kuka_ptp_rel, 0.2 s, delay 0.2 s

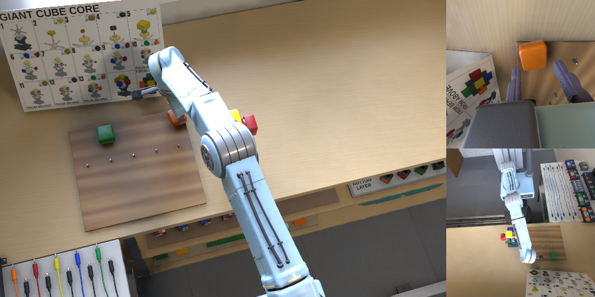R joints -7 74 7 44 -30 73 72, 759 106 67, 1 -3 -100, -98 -19 -1, 49. Torso joints 553. Base. Camera 82 234 1336, 36 -16 -92, -28 -96 6

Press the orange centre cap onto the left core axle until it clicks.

PTP_REL {A1 0.01, A2 0.02, A3 0.00, A4 -0.06, A5 -0.01, A6 0.04, A7 -0.03}
